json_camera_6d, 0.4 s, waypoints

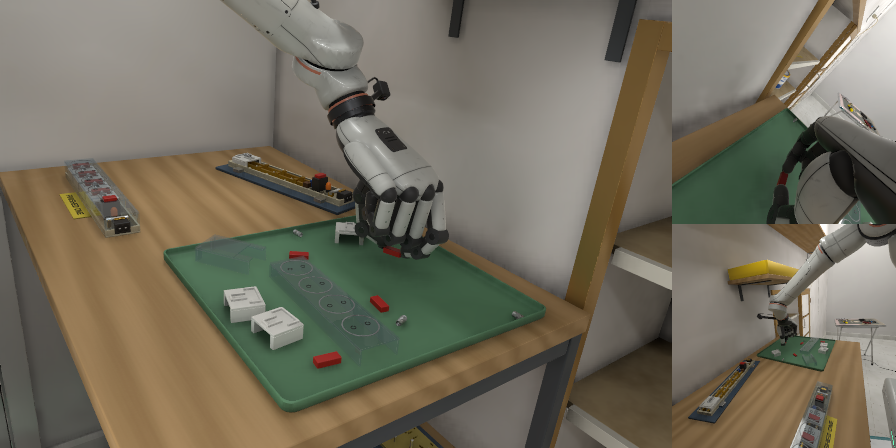R 80 42 797, -8 92 38, 74 31 -59, 9, tips 25 44 155, 25 87 157, 9 62 92, -14 58 82, -31 59 74. Camera 365, 8 -92 -38
{"arm": {"position": [0.080, 0.042, 0.797], "rotation": [0.664, -0.236, 0.709, 0.743, 0.311, -0.592], "gripper": 0.009, "thumb": [0.025, 0.044, 0.155], "index": [0.025, 0.087, 0.157], "middle": [0.009, 0.062, 0.092], "ring": [-0.014, 0.058, 0.082], "little": [-0.031, 0.059, 0.074]}}

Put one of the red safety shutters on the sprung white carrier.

{"arm": {"position": [0.082, 0.025, 0.790], "rotation": [0.662, -0.229, 0.713, 0.743, 0.323, -0.586], "gripper": 0.000, "thumb": [0.025, 0.051, 0.153], "index": [0.026, 0.082, 0.154], "middle": [0.009, 0.064, 0.090], "ring": [-0.014, 0.060, 0.080], "little": [-0.030, 0.059, 0.073]}}
